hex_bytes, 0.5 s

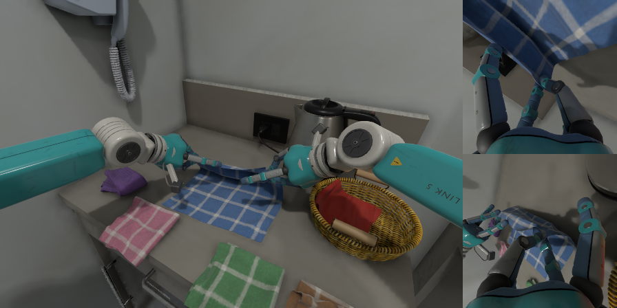R 90 297 397, -52 64 57, 25 75 -61, 0, tips 0 -2 124, 75 0 122, 0 5 127, -75 0 122. L -97 305 482, 47 57 68, -27 82 -51, 0, tips 0 8 126, 75 0 122, 0 0 125, -75 0 122. Base. Head 17 32. Camera 507, 0 52 85, 100 0 0

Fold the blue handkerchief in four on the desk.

6589517D27E08207DEFFF80080080080080080080080080080080080082F9A16B07EA8087F3FFF800800800800800800800800800800800800800800800800800
